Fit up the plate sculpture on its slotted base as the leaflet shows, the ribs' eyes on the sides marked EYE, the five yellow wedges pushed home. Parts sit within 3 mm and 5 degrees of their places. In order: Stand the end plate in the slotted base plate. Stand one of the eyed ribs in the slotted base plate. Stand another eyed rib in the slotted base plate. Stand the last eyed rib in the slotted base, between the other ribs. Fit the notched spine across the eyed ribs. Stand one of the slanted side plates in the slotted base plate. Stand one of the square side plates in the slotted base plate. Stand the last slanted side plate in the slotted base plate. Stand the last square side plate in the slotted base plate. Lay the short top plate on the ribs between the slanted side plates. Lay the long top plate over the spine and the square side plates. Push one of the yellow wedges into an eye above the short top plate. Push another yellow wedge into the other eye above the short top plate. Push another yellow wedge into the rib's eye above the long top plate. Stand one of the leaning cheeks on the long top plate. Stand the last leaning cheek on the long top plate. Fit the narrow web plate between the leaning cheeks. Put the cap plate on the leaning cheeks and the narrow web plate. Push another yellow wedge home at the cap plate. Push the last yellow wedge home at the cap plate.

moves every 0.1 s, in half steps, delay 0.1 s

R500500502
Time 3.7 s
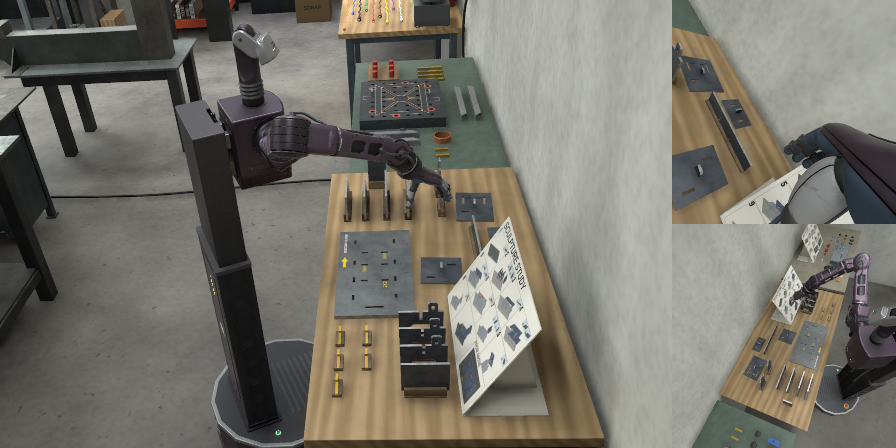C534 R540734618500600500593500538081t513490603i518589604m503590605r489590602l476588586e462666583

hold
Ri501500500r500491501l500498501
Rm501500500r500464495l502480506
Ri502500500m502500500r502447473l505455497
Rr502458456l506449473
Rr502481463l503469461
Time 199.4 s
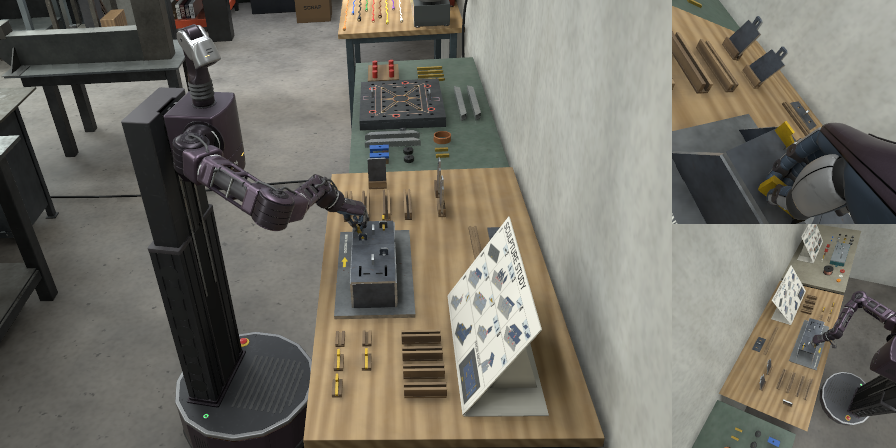C534 R494782662511599501595489529000t512533604i521545605m506546606r492534551l483532546e445720595

R504498501499528501500
R507500501499532501500
R508500500500530500500
R508500497500528500500
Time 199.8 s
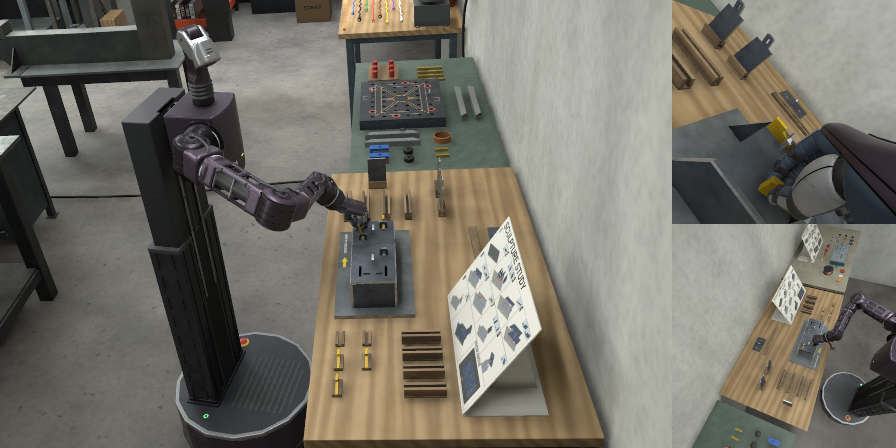C534 R496782662511599498599489509000t512534604i521545605m506546606r492534551l483532546e447723598

R508500494500526500500e510506515
R507500493500522500500e510498513
R504500493499518499500e510492510
R503500491499514499500e507488504
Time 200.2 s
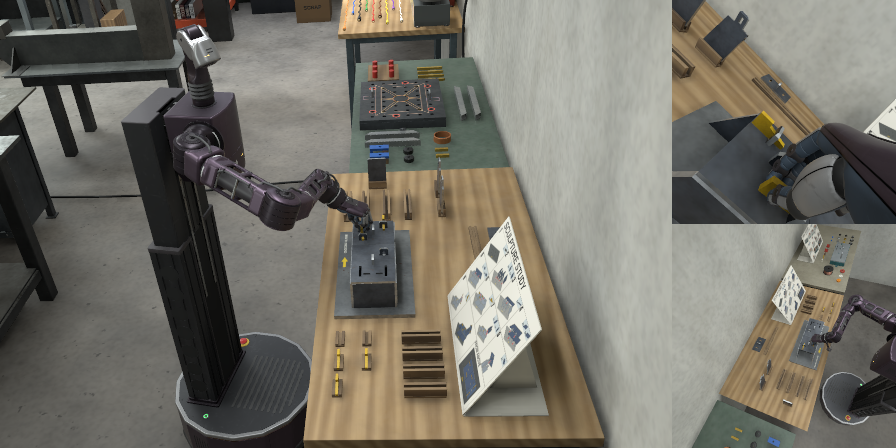C534 R498783660511599496599489493000t512533604i521545605m506546606r492534551l483532546e449723601

R501500493500510500500e506486503
R500500494500506500500e504486501
R500500497e506484503
hold
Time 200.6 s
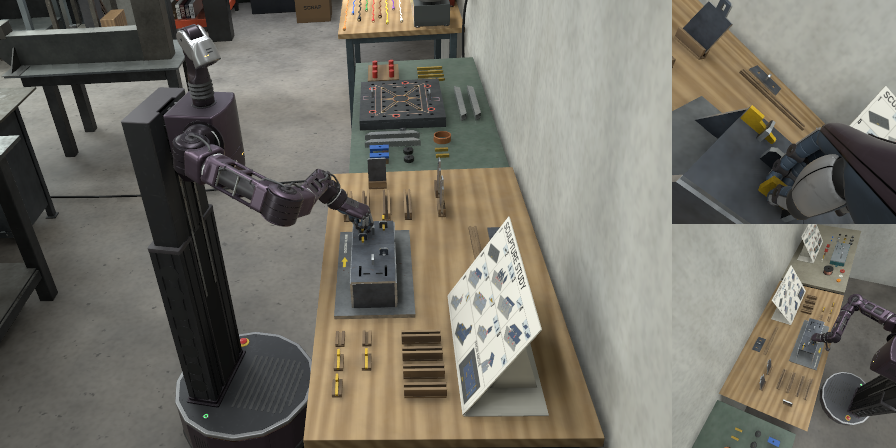C534 R498783658511599496599489488000t512534604i521545605m506546606r492534551l483532546e450720601

hold
hold
Rt506536478i495483491m498480488
Rt502515494i498493497m499492496
R499500501t500499500i500501500m500501500e504490504
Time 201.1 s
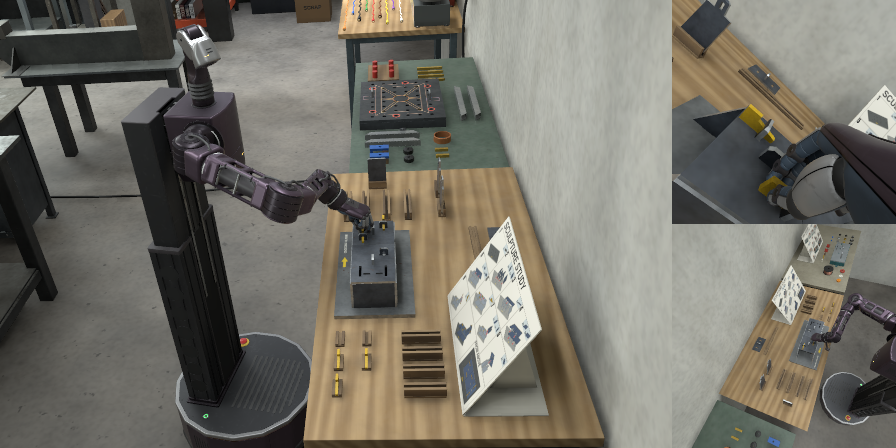C534 R498783658511599496599489488000t512533604i520545605m505546606r492534551l483532546e450719602

Rt500497500i500503500m500503500e504486501
Rt500496500i500505500m500504500
Rt500494500i500507500m500506499r500500502l500500501
Ri500505500m500504499
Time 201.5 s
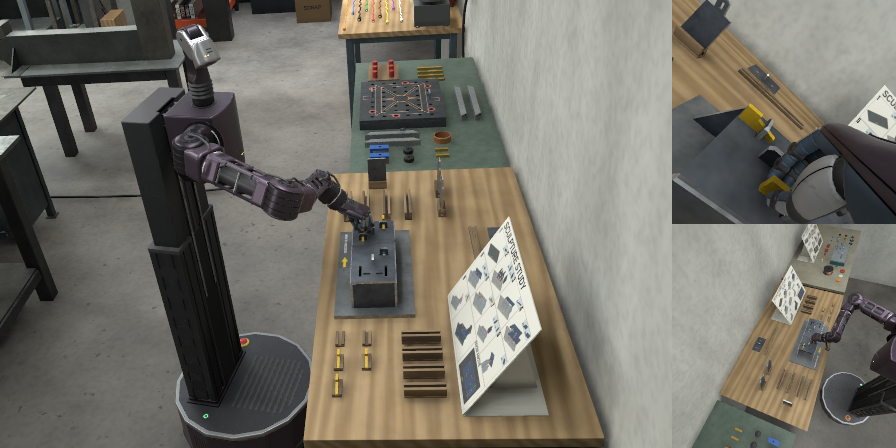C534 R498783658510599496599489488010t512528605i521551605m505551606r492534551l483532546e451718602

Rt501498500i499501500m500502499l500500501
Rr500500502l500500502
R497498503m500499500
R496496502r500500502
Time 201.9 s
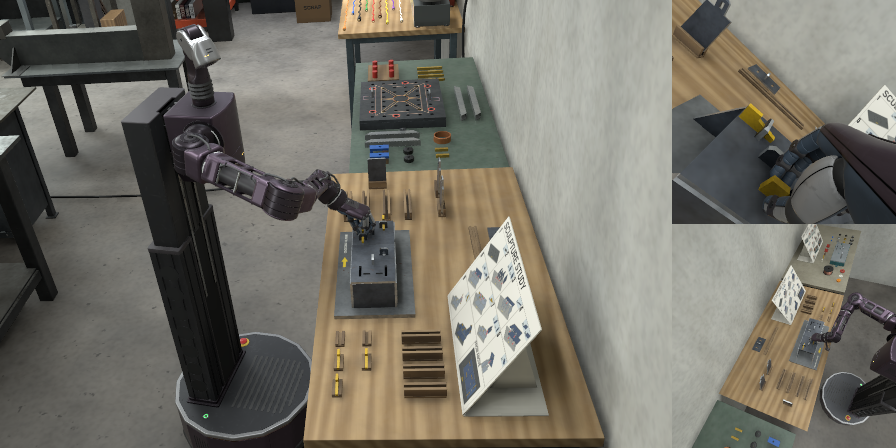C534 R498783658510599496599489488014t513526605i520552605m505553605r492533554l482532549e451718602

R496478502l500500501
R497458497r500500501
R498448470
R500450436500500503500l500501501
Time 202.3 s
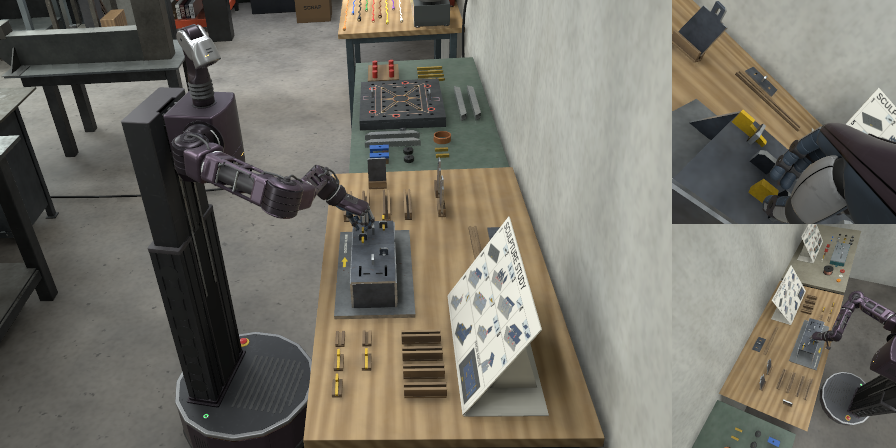C534 R498775654510599496599489488013t513526605i520552605m505552605r492533555l482532549e449714599

R498468404502498504500e438464429
R498486384502498504500e421472421
R496498374502498504500
R497498373502498504500e415480438
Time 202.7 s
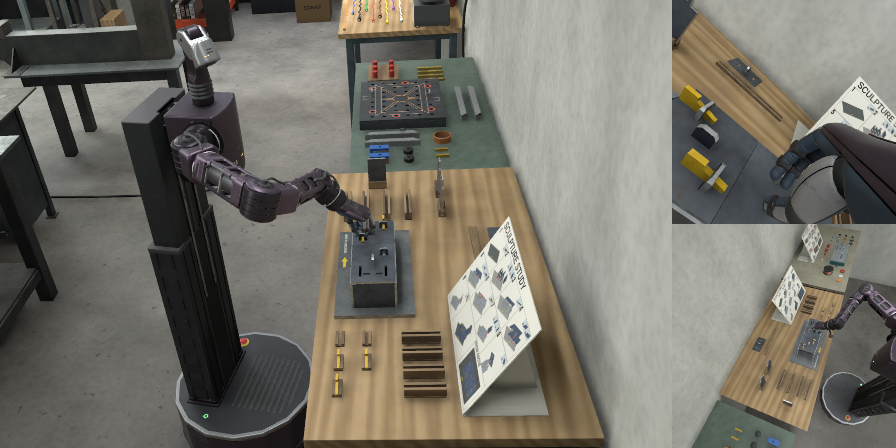C534 R497773631507600497599492490013t513526605i520552605m505552605r492533555l482533550e435708584

R497500376502498504500e420480448
R500498376500498503500
R499500377500498503500
R499500374502498504500
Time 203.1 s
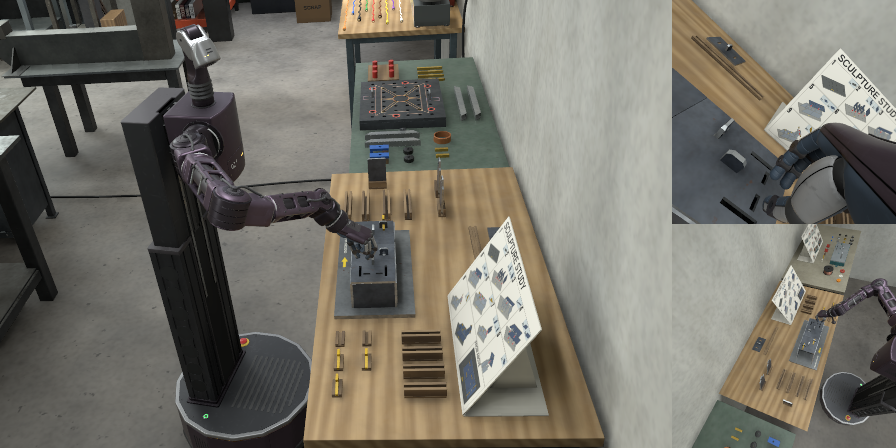C534 R497773608505600498599495491013t513526605i520552605m505552605r492533555l482533550e420705575

R497502376502498504500
R499504374500496503500e467484491
R499516377500496503500e483494495
R499530380500498503500e496508499
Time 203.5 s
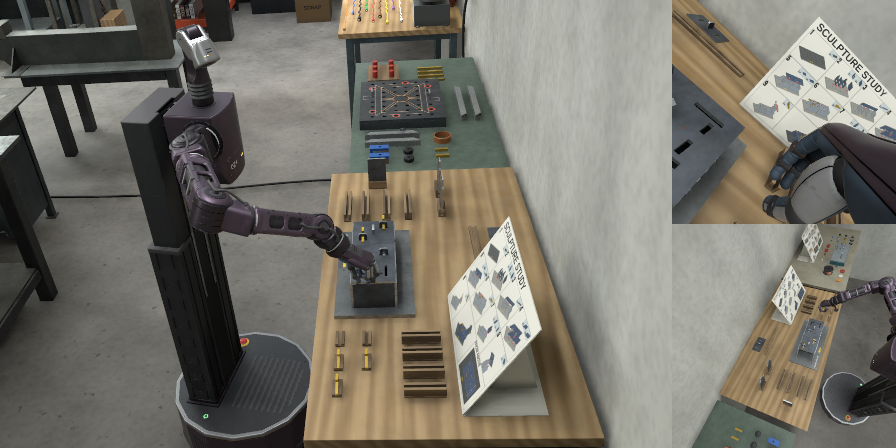C534 R497775580502600500600498493013t513526605i520552605m505552605r492533555l482533550e413703573

R498552390500498503500e509530503
R498568401500498503500
R498582424500498503500
R500590445
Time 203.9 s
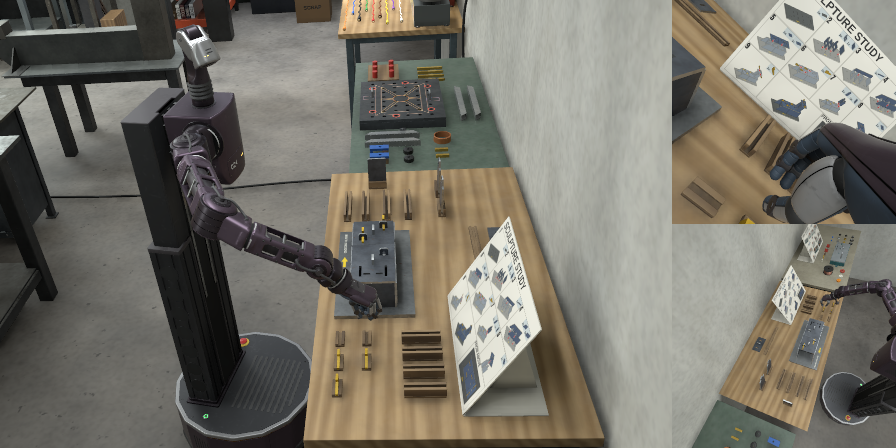C534 R496789561500600501600500494013t513526605i520552605m505552605r492533555l482533550e416712574

R499584472
R498568490
R499538501
R499514504
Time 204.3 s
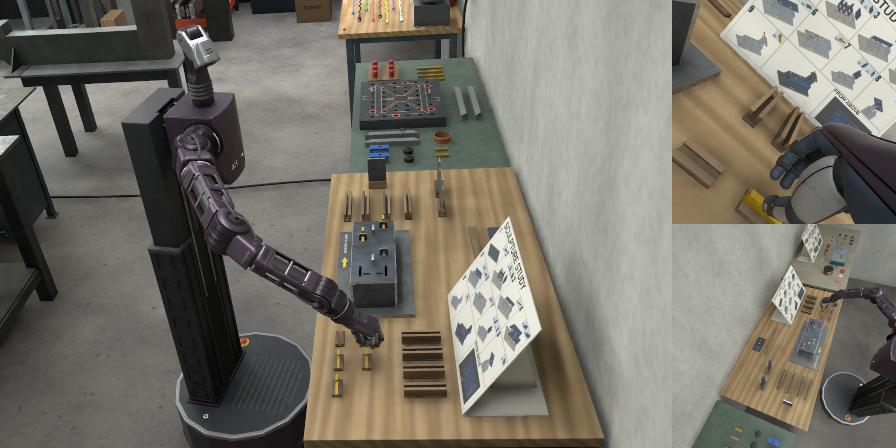C534 R496801558500600500600500494013t513526605i520552605m505552605r492533555l482533550e419723578

hold
hold
hold
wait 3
R496510504t500498500i500502500m500502500
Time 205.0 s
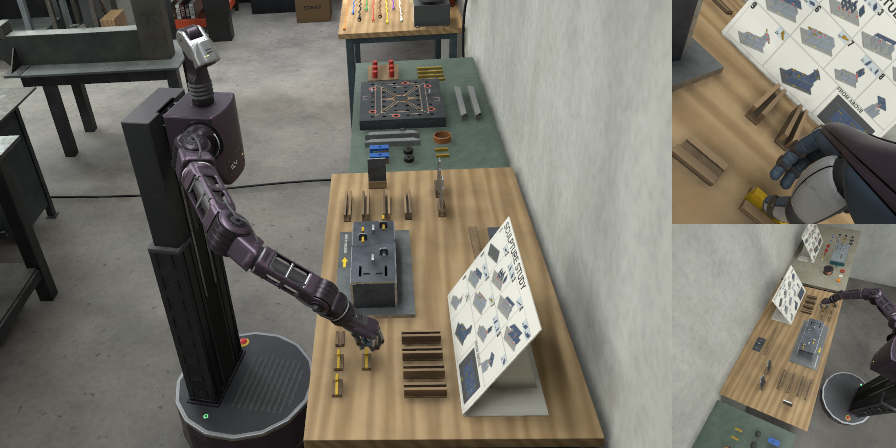C534 R496801558500600500600500494013t513526605i520552605m505552605r492533555l482533550e420723578

R494522503499500501500
R496528504
R497526503
hold
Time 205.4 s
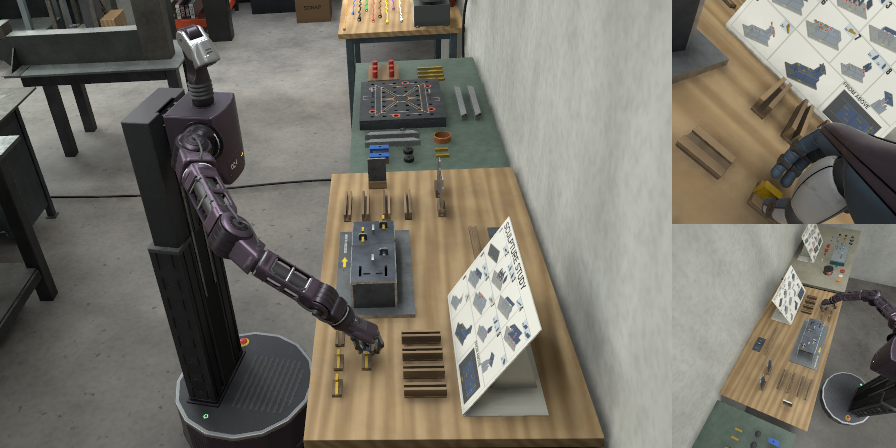C534 R496807558499600500600501495017t512524605i520554605m505554605r492533555l482533550e421727579

R499504501
hold
hold
R499498504
hold
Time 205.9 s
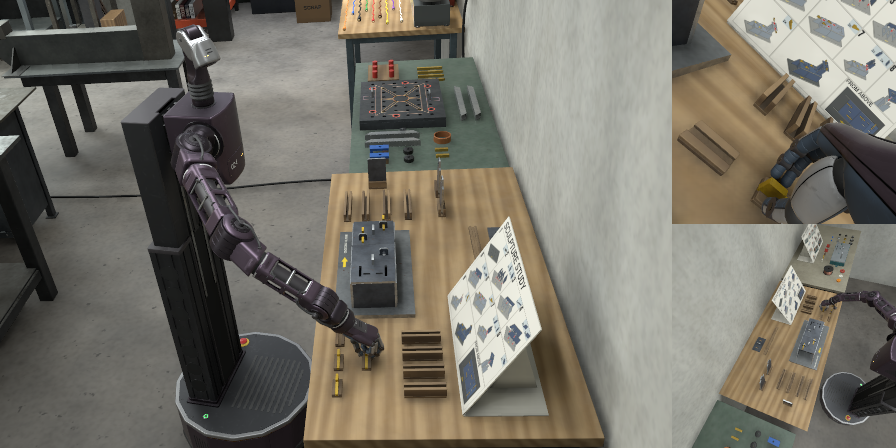C534 R496807558499600500600501494017t512524605i520554605m505554605r492533555l482533550e421728580

hold
Rt500506500i500496500m500495500
R500500503
Rt500506500i500496500m500495500
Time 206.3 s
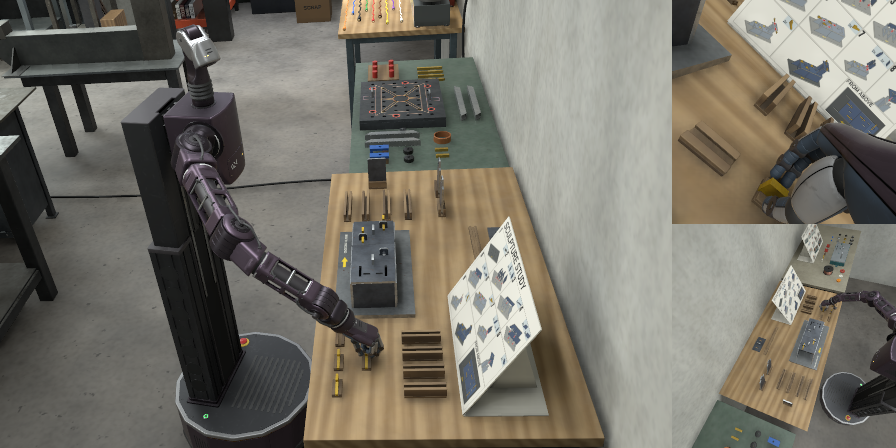C534 R496807558500600500600500494010t513528605i520551605m505551605r492533555l482533550e421728580

Rt500505500i500495500m500495500
Rt500505500m500495500
Rt500501500i500495500m500497500
Rt500503499i500498500
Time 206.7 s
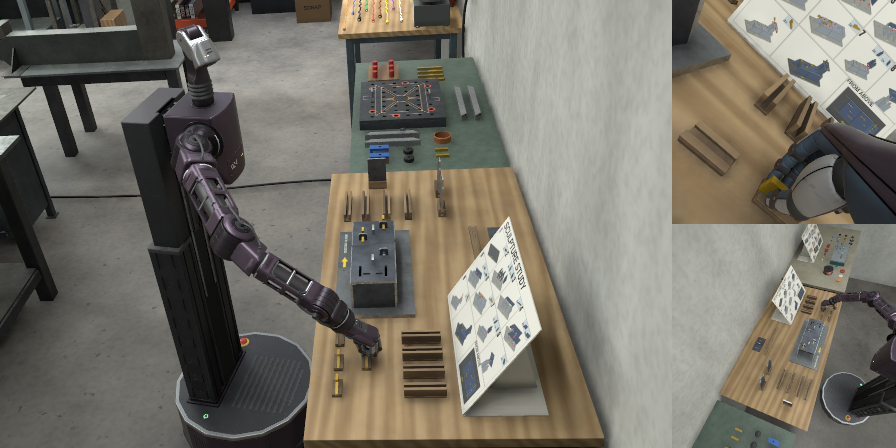C534 R496807558500600500600500494004t512530605i520547606m506547606r492533555l482533550e421728580

Rt502520491i498492496m499491495r500500499l500500499
Rt505536480i496485492m498484490r500500498l500500498
R497498503t508543469i495479488m498478485r500500497
Rl501500498
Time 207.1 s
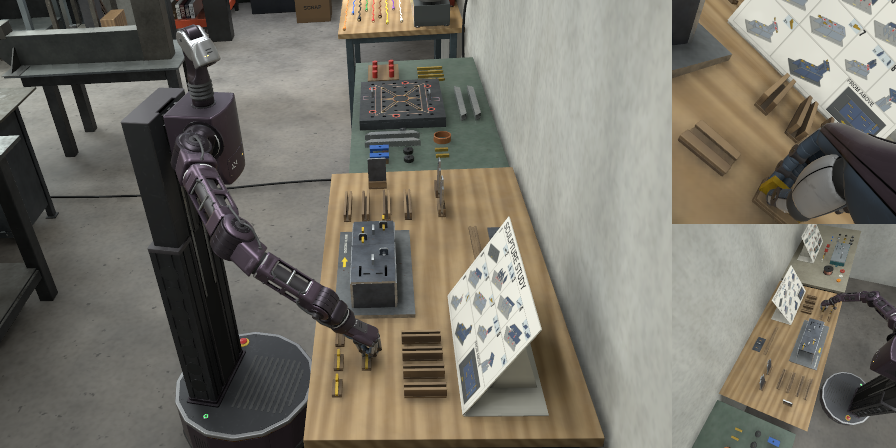C534 R496807558499600500600501495000t512534604i518546605m505546605r492533553l482533548e421728580

Rt508541470i498478488r500500498l501501498
Rt507540471r500500498
Rl501499498
hold
hold
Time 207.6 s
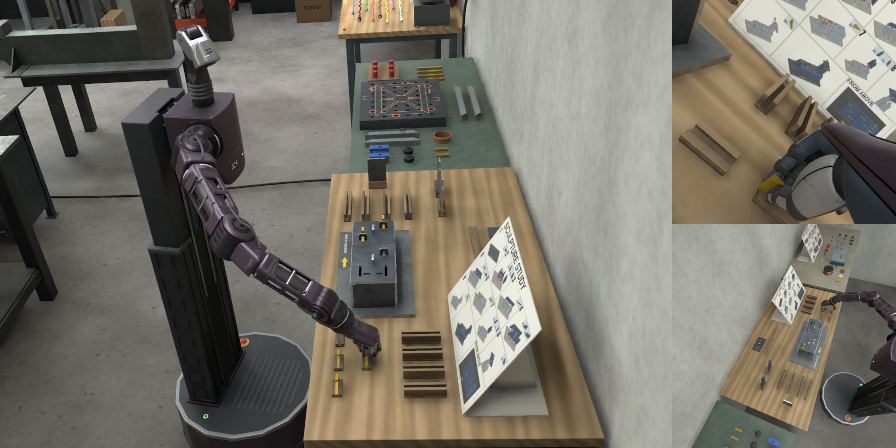C534 R496807558499600500600501495000t513534604i520546605m505546605r492533550l483533546e421728580

hold
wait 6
R500482503
R500464503
R499442507e488450480
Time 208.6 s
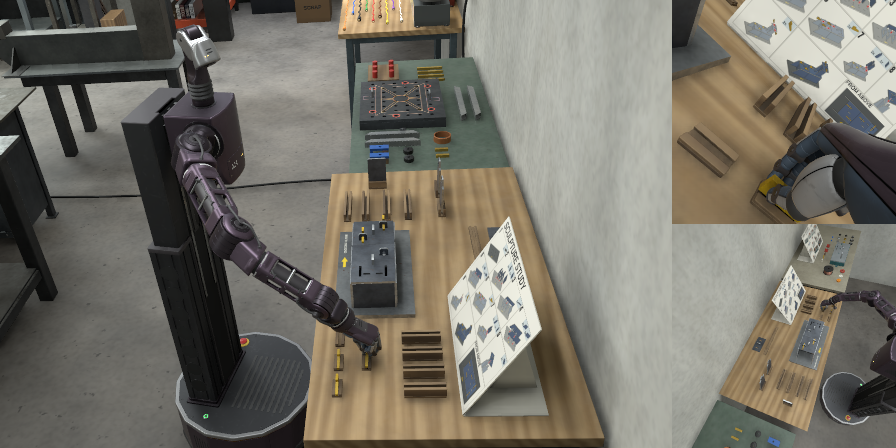C534 R496803558500600500600500494000t513534604i520546605m505546605r492533550l483532545e420726579

R500426514e484436479
R503408531500504497500e480420478
R507402551500506497500e477424481
R510404573500508497500e477434486
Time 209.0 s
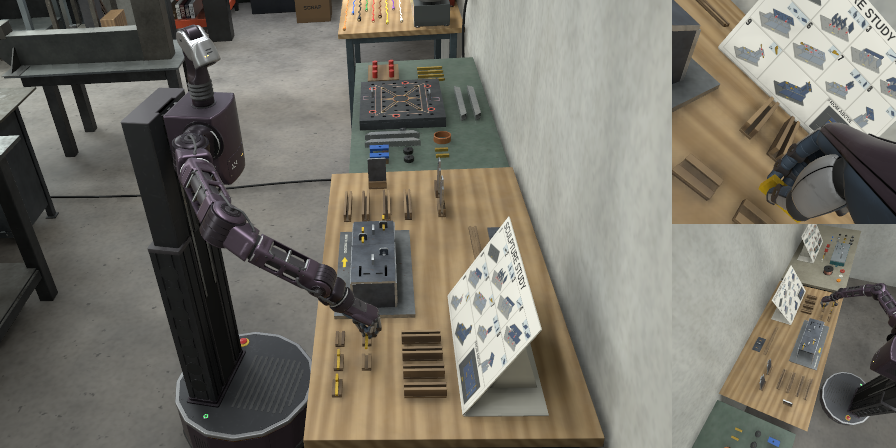C534 R497786565501600499600499492000t513534604i520546605m505546605r492533550l483532545e417711574

R512414589500510497500e480458489
R518426603500512494500e493474496
R521444611500514494500
R524460620500514494500
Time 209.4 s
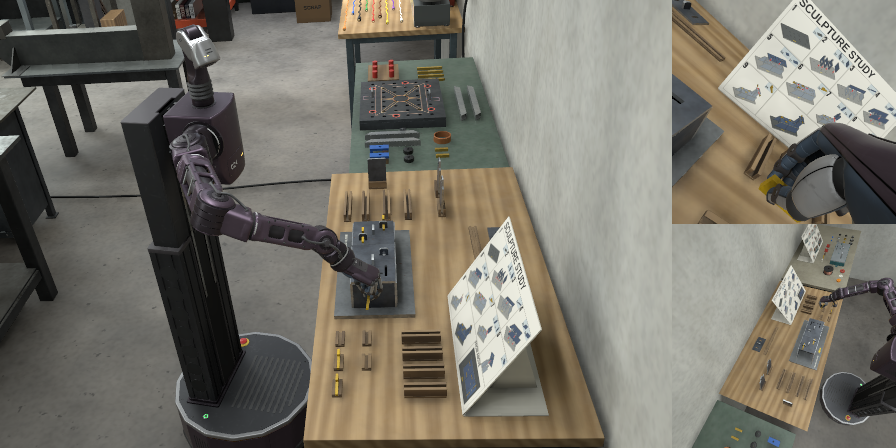C534 R500773583504600499599496485000t513534604i520546605m505546605r492533550l483532545e415705574

R522476624498514493500
R522488627498514493500
R524494628498516493500e571508535
R524498628500516494500
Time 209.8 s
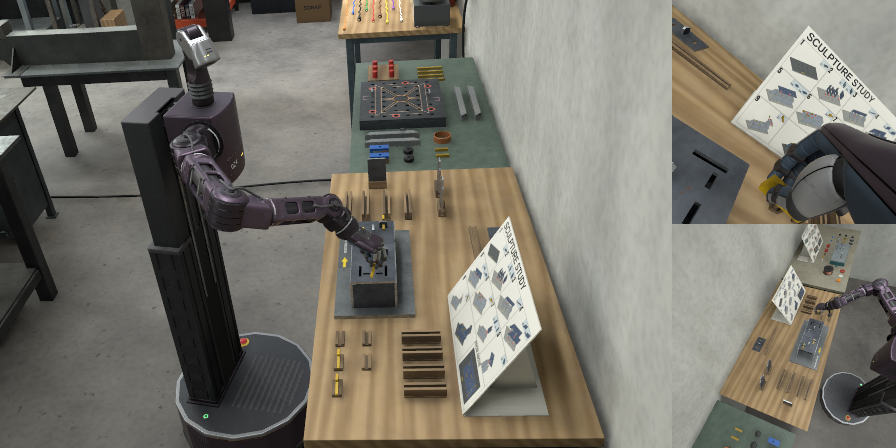C534 R506770610509600497596491474000t513534604i520546605m505546605r492533550l483532545e426706579

R523500630498514493500e583510555
R521500628498514493500e588508567
R521502625498514493500e589506580
R519516616498514496500e581506583
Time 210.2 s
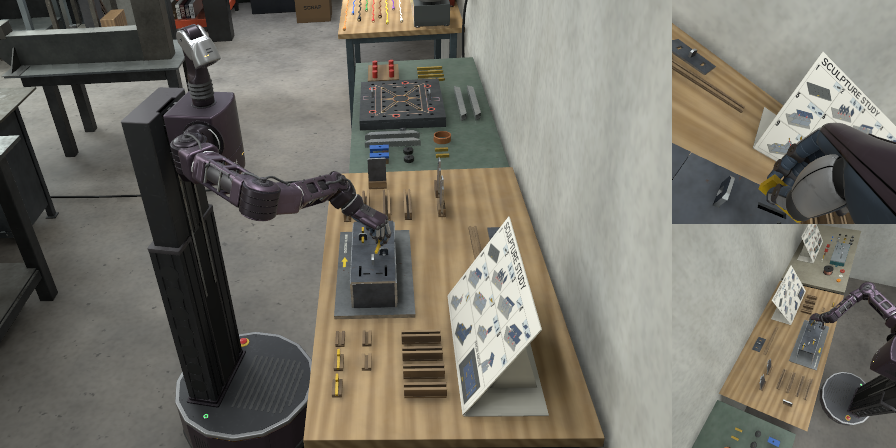C534 R511770635513599495593486465000t513534604i520546605m505546605r492533550l483532545e443707592

R516532601498512496500e573500586
R511546566498508496500e550510567
R506550534
R506540506
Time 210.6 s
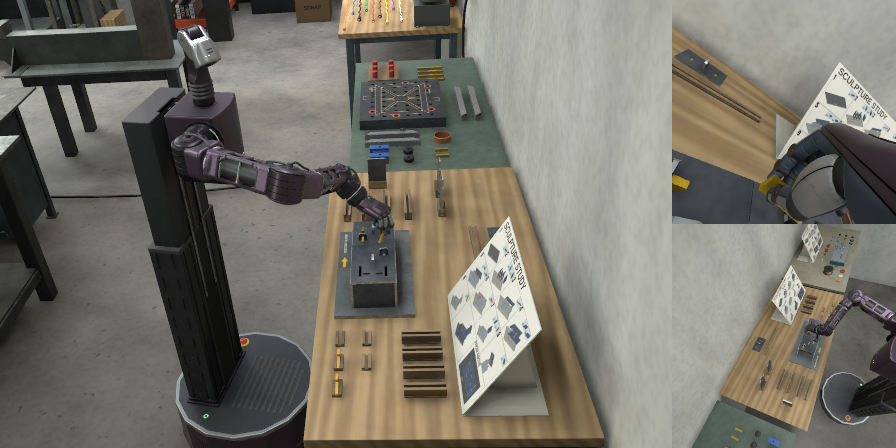C534 R513780647514599493590484460000t513534604i520546605m505546605r492533550l483532545e454710605

R507524490
R505510489
hold
hold
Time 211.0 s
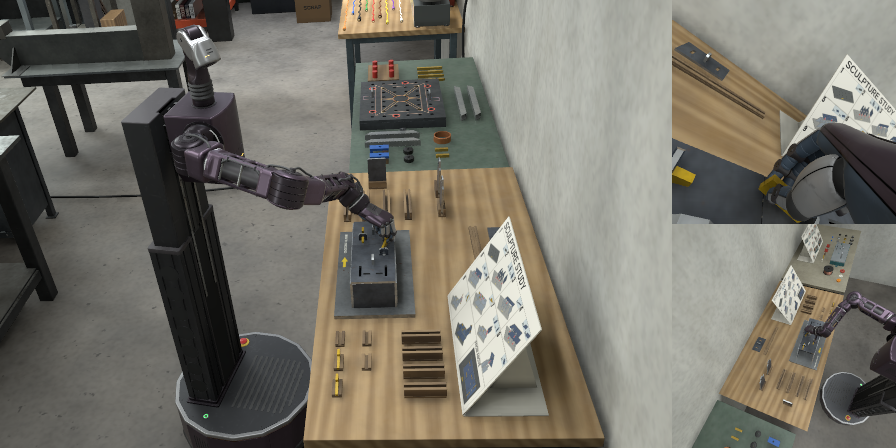C534 R514782645514599493590484460000t513534604i520546605m505546605r492533550l483532545e454713605

hold
R499498501500500503500
R500502497500500506500
R503502497502498507500
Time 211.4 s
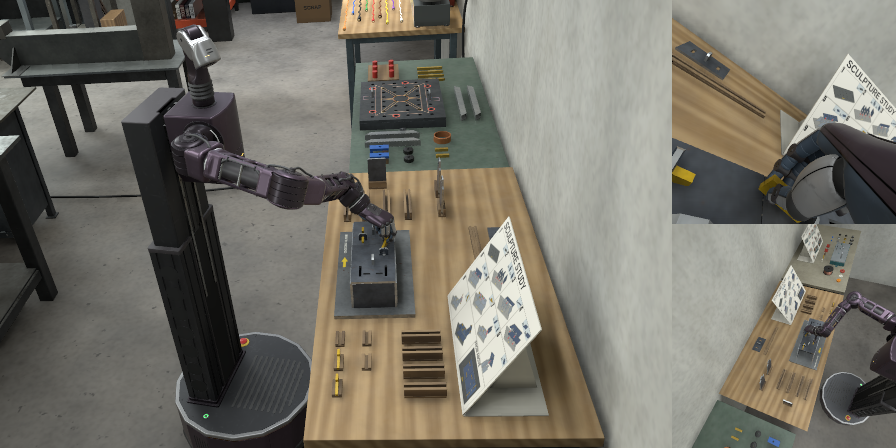C534 R515782645512599493591486460000t513534604i520546605m505546605r492533550l483532545e454712605

R504502496
R504500496499500501500
R504500496
R504498498
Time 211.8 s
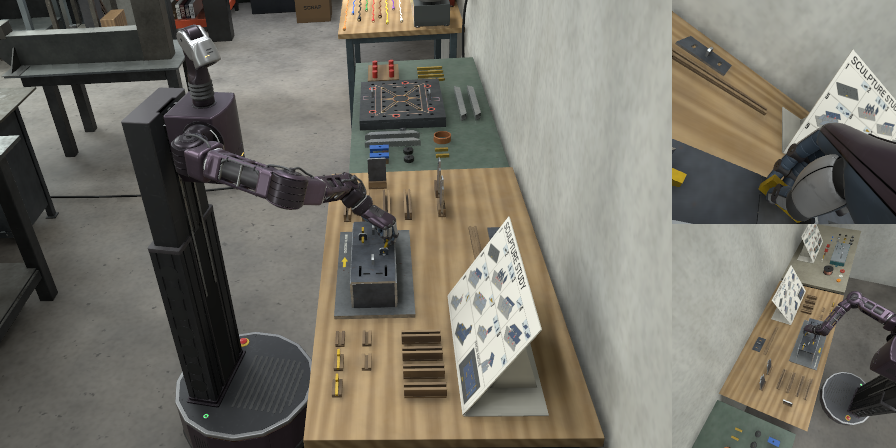C534 R516783643510599494591488461000t513534604i520546605m505546605r492533550l483532545e454712605

R504498498
hold
R500498500
hold
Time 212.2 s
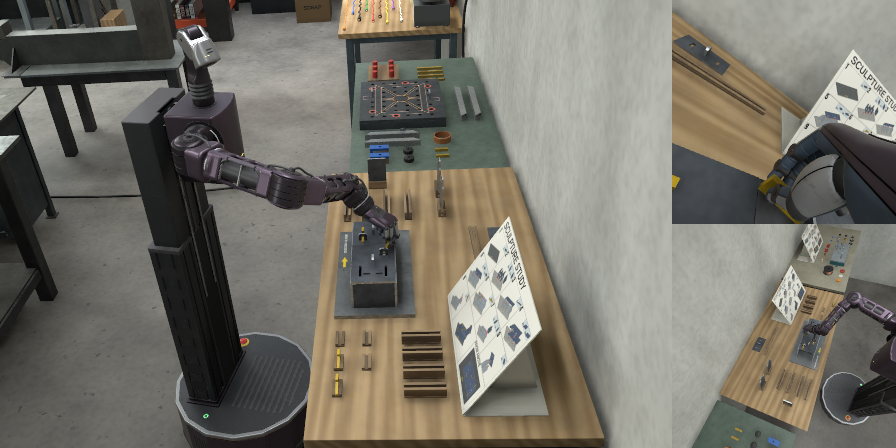C534 R516782643510599493591488461000t513534604i520546605m505546605r492533550l483532545e454712605

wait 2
R499500501500492500500
R493500502500476500500
R490500499500468500500e482486472
R487500496500468500500
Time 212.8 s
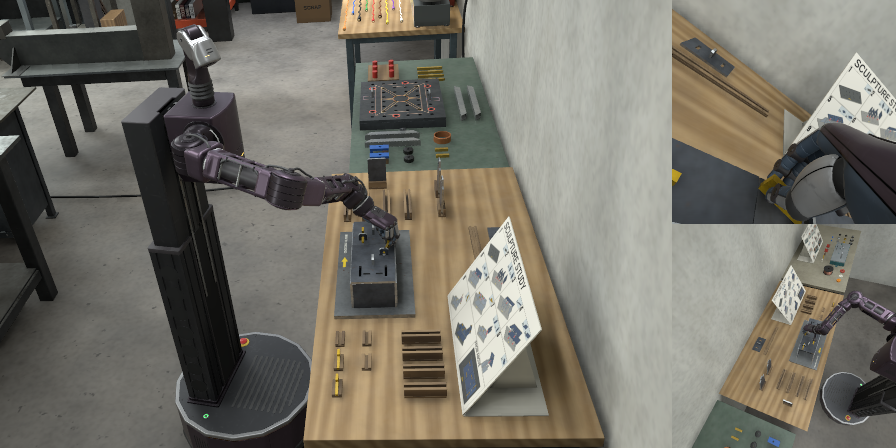C534 R516783643511599495595488470000t514534604i520546605m505545605r492533550l483532545e452711602

R489500497500472500500
R490498496500474500500
R490500493500476500500
R490500490500480500500
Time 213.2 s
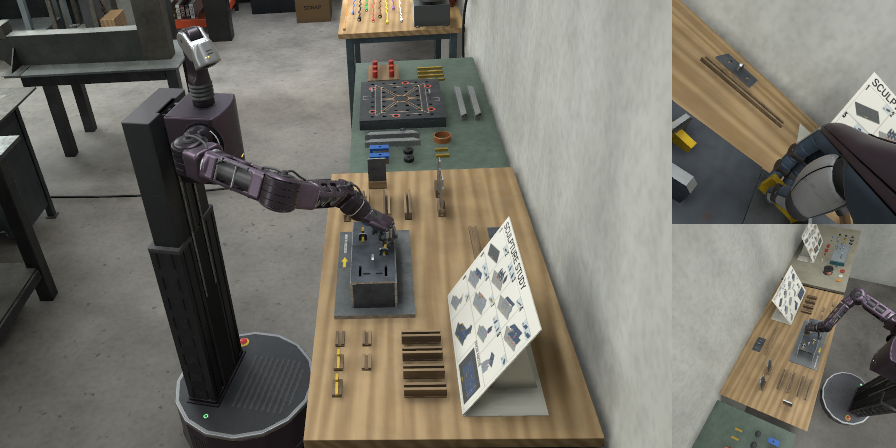C534 R513783641512599497599488491000t514534604i520546605m505545605r492533550l483532545e448710597

R491502492500484500500
R496500493500488500500
R496500493500492500500
R497500494500494500500
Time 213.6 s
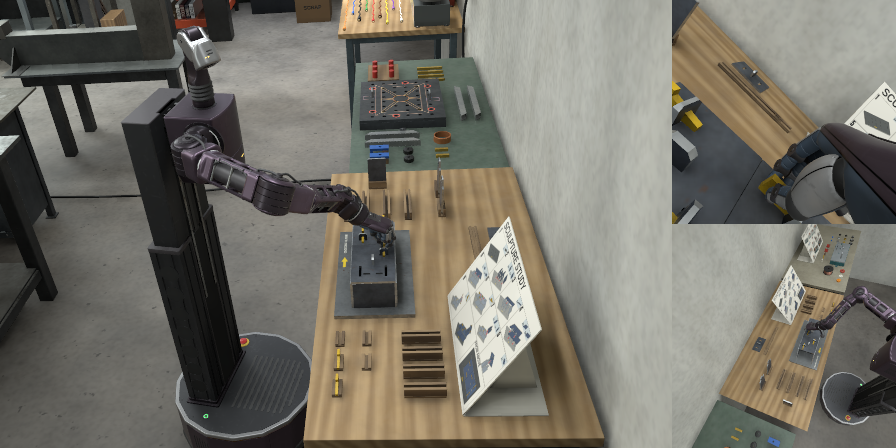C534 R512783639512599498599488499000t514534604i520546605m505545605r492533550l483532545e446709594

R497500497
R499500499500498500500
hold
hold
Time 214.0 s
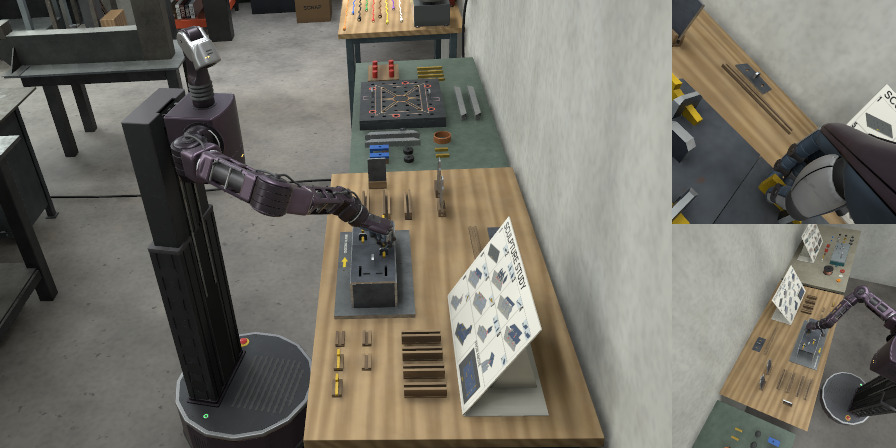C534 R512783639512599499599488502000t514534604i520546605m505545605r492533550l483532545e445709594

Rt505536477i495481490m499482488
Rt501517493i498492497m499492496
R497500503t500499500i500501500m500501500
Rt500497500i500503500m500503500
Rt500496500i500504500m501504500
R499500501t499494500i500506500m500505500r500500502l500500501
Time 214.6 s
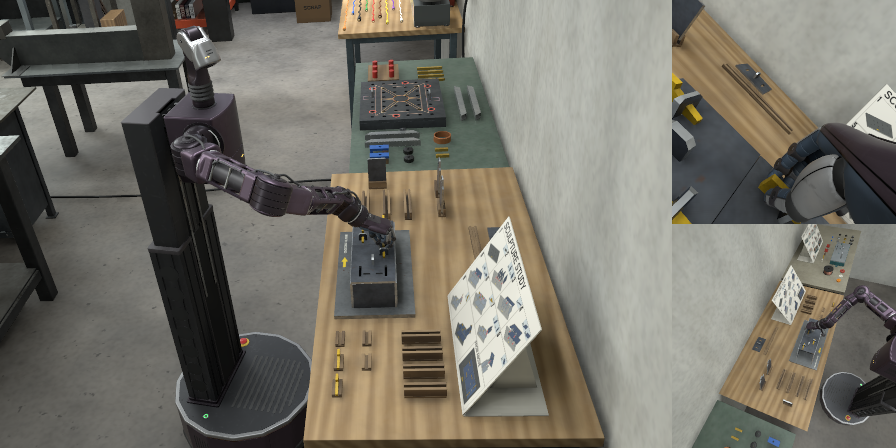C534 R512783638512599499599488502006t514530604i520550605m505549605r492533550l483532545e445709594

Ri500504500
Rt499497500i500501500m500502500l500500503
Rt499500500r499500502l500500503
hold
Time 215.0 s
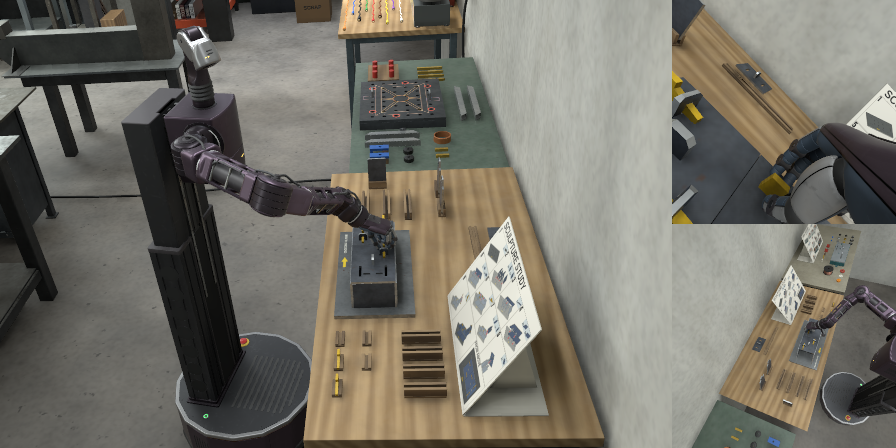C534 R512783638512599499599488502014t513526604i520553605m505552605r492533552l483532548e445709593

R497498503r500500502
R494486503l500500501e500486500
R497468503e500472497
R504448510r500501501
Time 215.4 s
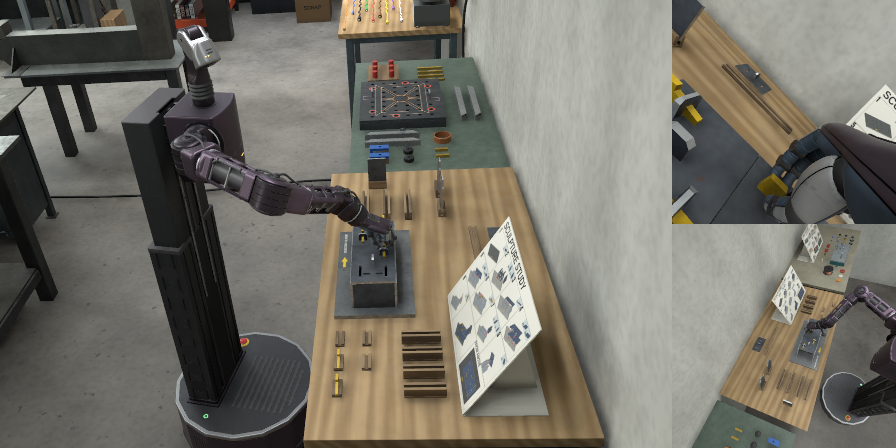C534 R512780638512599499599488502013t512526604i520552605m505552605r492533555l482532550e445706593

R515436519503500500500
R536434537507500501500
R555444555510502504500
R567464569511502505500e547480561
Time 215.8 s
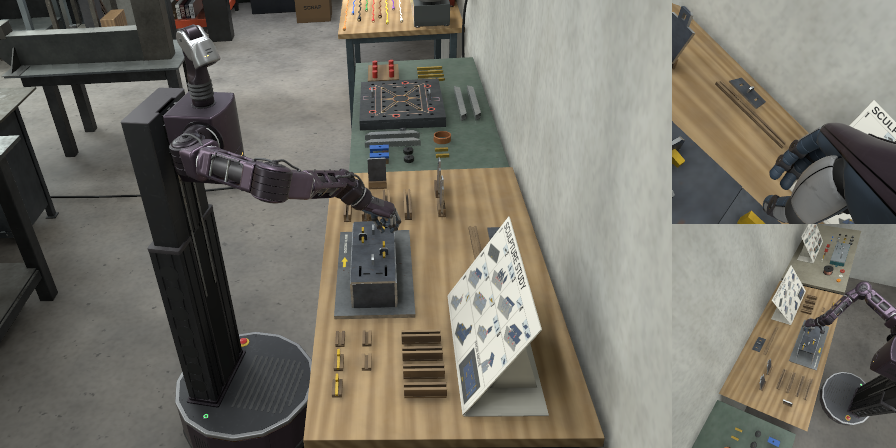C534 R518769645511599503599489501013t512526604i520552605m505552605r492534555l482532550e449699598

R569484572513502504500e548496568
R562496565511500503500e542508566
R549500553510500501500e534510557
R529498533e519508535
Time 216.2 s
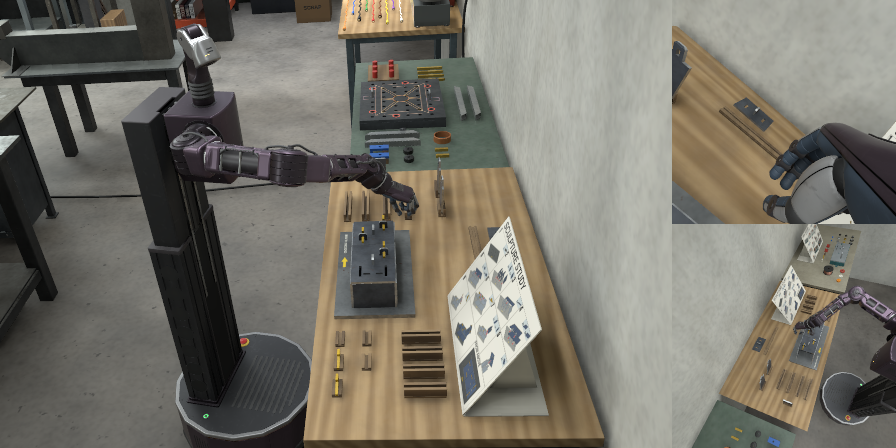C534 R531767657508599511600492499013t512526604i520552605m505552605r492534555l482532550e457700611

hold
hold
hold
R499500501
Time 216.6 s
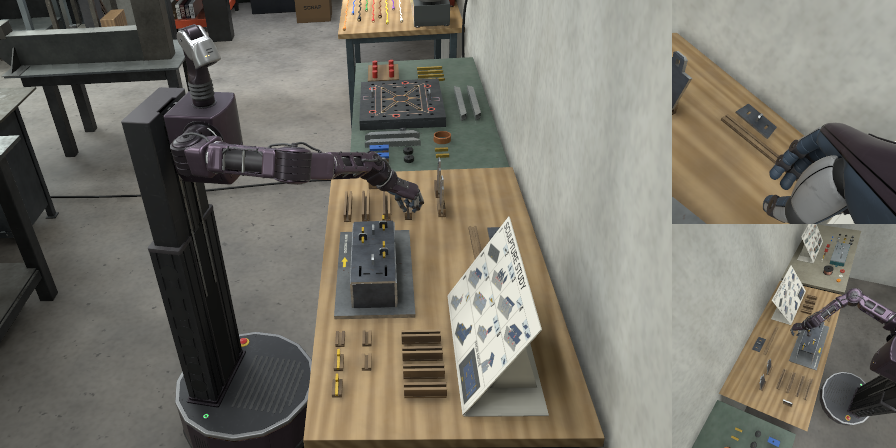C534 R532767659508599512600492499013t512526604i520552605m505552605r492534555l482532550e458700613

hold
B501505500
B504515500
B507527500
B509538500
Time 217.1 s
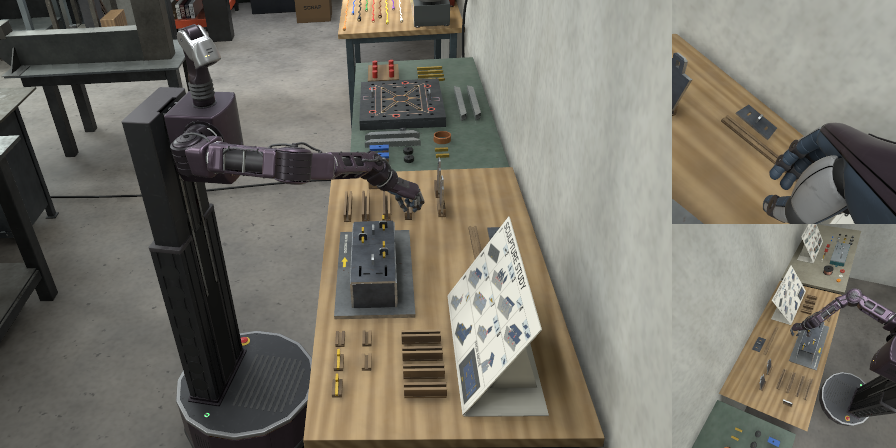C534 R534767662508599512600492499013t512526604i520552605m505552605r492534555l482532550e461700619

B511548500
B513555499
B514559499
B514560500
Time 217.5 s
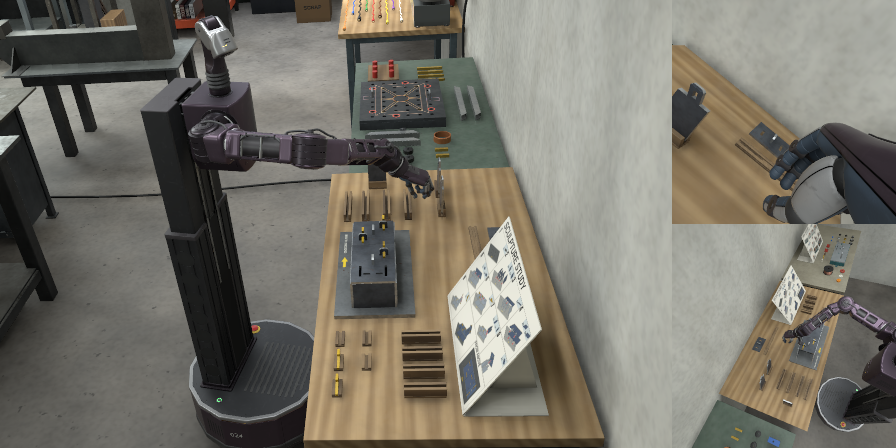C534 R545767683508599511600492499013t512526604i520552605m505552605r492534555l482532550e472700640

B514560500
B514558499
B512552499
B510545500
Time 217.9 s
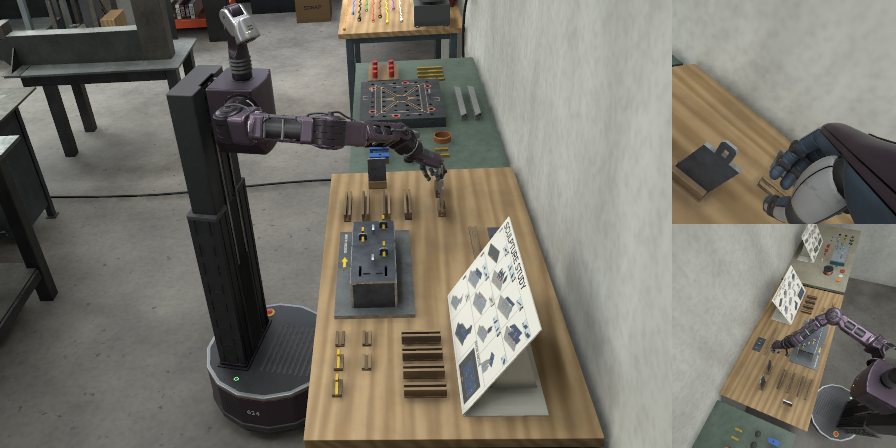C534 R557767707508599511600492499013t512526604i520552605m505552605r492534555l482532550e484700662

B508535500
B506523500
B503510500
hold
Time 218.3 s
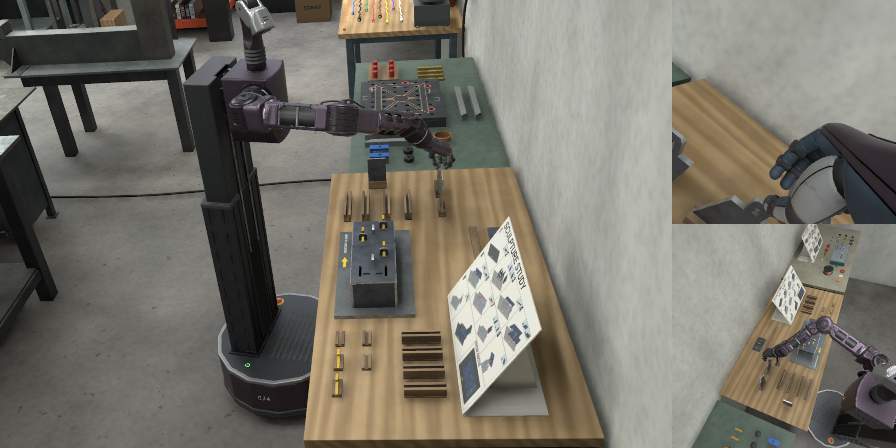C534 R564767720508599511600492499013t512526604i520552605m505552605r492534555l482532550e489700672

hold
hold
hold
hold
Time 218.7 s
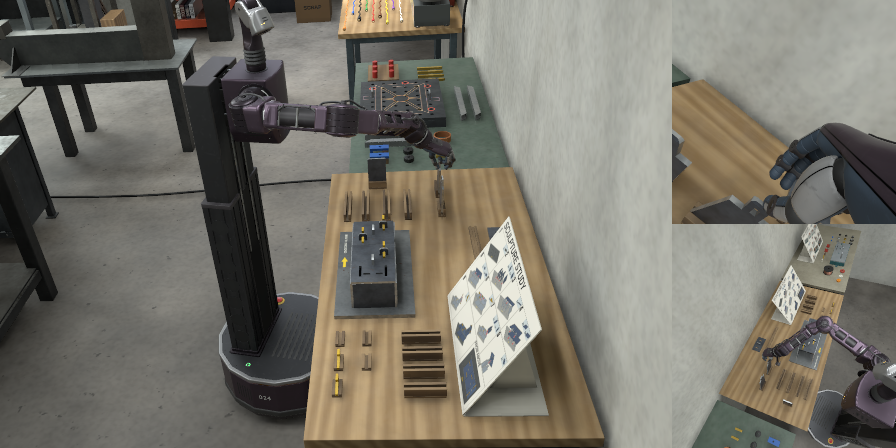C534 R563767718508599512600492499013t512526604i520552605m505552605r492534555l482532550e489700672

hold
hold
R499498501516502504500t500498500i500502500m500503500
R503502503528504508500t500496500i500504500m500504500
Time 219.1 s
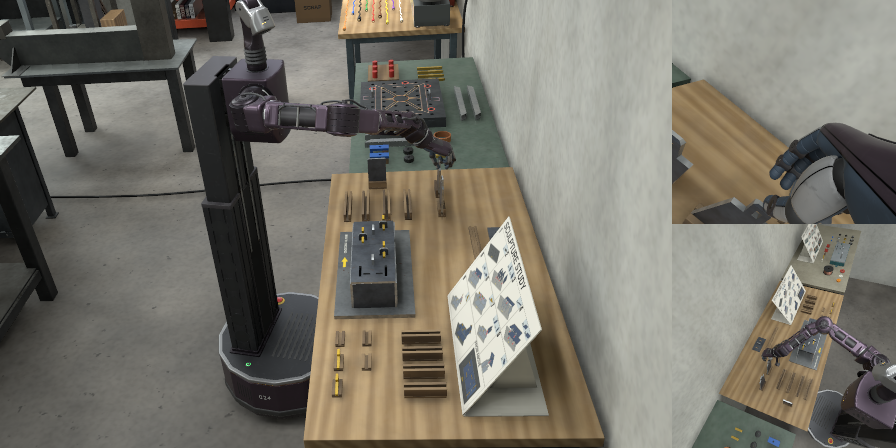C534 R564767718508599512600492499013t512526604i520553605m505552605r492534555l482532550e489701672

R504510501536504509500
R503520503534504508500
R501528501523502505500
R500532503511500503500
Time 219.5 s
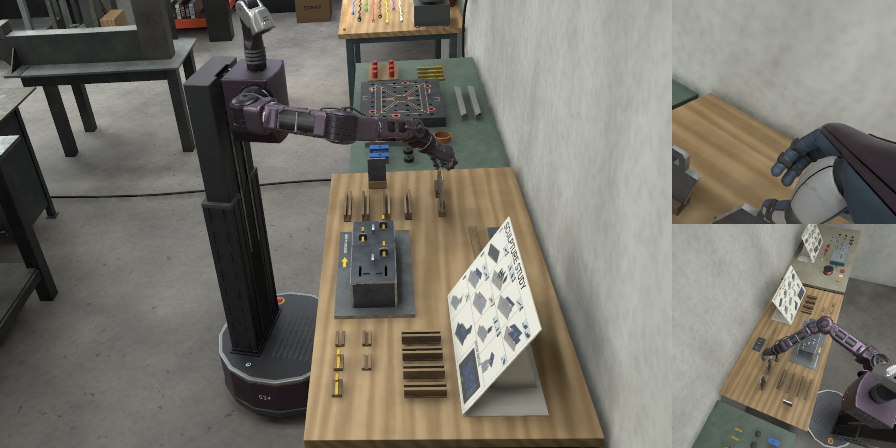C534 R564770719503593535600499495021t512523604i520556605m505556605r492534555l482532550e488707669

R499522504504500501500
hold
hold
hold
